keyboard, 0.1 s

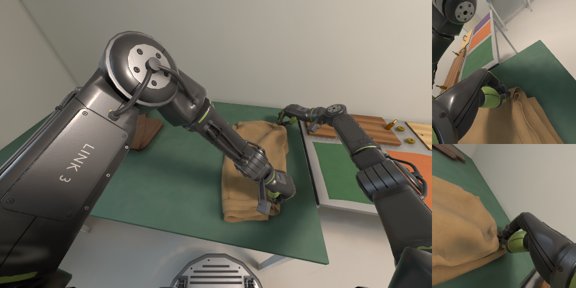R 303 511 587, -25 92 29, -61 -39 69, 0, tips 13 39 125, 25 49 125, 5 53 126, -10 43 56, -22 42 51. L 193 525 224, 2 100 1, -100 2 0, 0, tips 15 -44 124, 22 -50 126, 8 -48 126, -13 -47 122, -28 -49 109. Base. Head 0 48. Camera 1309, 0 75 67, 100 0 0

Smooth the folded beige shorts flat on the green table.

L> a1 r1
